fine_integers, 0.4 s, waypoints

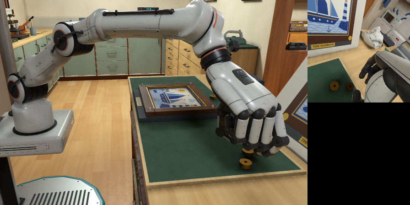R 688 -557 57, 1 0 -100, 50 -87 1, 21, tips 24 37 154, 24 97 157, 9 62 105, -14 57 94, -30 56 84. Base. Camera 428 -999 346, 12 93 -36, 99 -13 1
68763,-55707,5738,30306,8123,143,2149,2353,3653,15445,2376,9670,15653,866,6193,10543,-1427,5742,9377,-3030,5562,8414,0,0,0

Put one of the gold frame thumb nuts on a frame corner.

69623,-55333,319,30306,8127,141,2178,2353,3659,15452,2423,9716,15675,833,6180,10539,-1433,5750,9400,-3015,5603,8330,-1,12,0
